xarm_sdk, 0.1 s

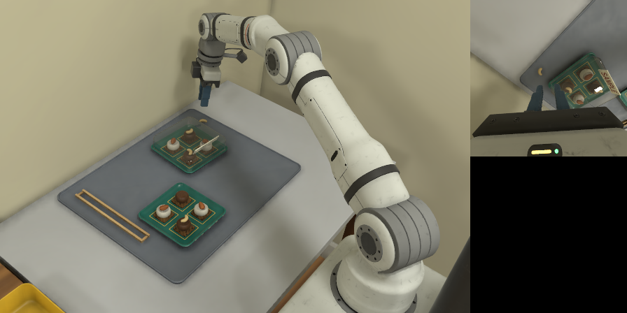R 742 -280 904, 5 9 -99, -79 61 1, 23. Base. Camera -72 684 1774, 44 -62 -65, -78 -63 7
arm.set_servo_cartesian([742.1, -280.4, 903.9, 179.2, 5.8, -127.9])
arm.set_gripper_position(175)
base.move(0.0, 0.0, 0.0)

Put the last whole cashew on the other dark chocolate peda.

arm.set_servo_cartesian([757.1, -297.6, 869.5, 179.6, 6.0, -124.8])
base.move(-0.1, 0.0, 0.0)
